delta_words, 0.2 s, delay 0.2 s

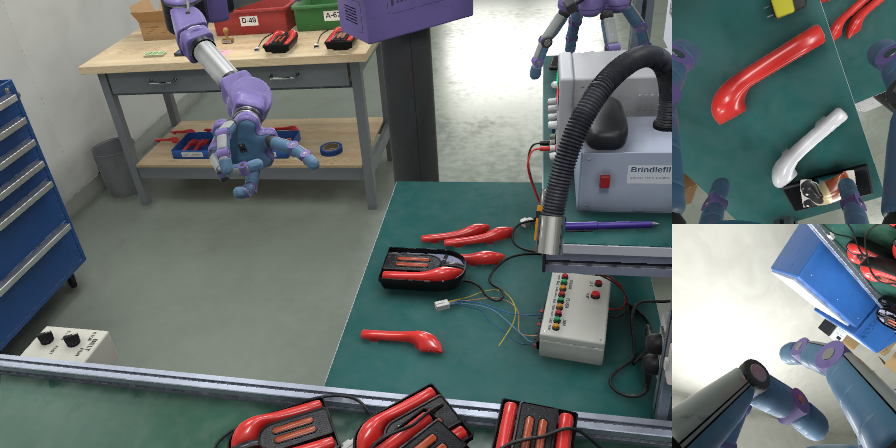R -250 545 1027, -1 20 -98, 99 -15 -4, 85, tips 0 35 122, 8 0 177, 0 140 161, -47 0 179. L 446 503 1292, 0 100 0, -100 0 -6, 195, tips 0 110 179, 110 0 179, 0 -110 179, -110 0 179. Camera 926, -7 53 84, 99 13 0

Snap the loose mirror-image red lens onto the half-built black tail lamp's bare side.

R left 68 down 69 away 7 tipaway 5 cw 13 tipright 4 open 1t500500500i500500500m500500500r500500500 L right 0
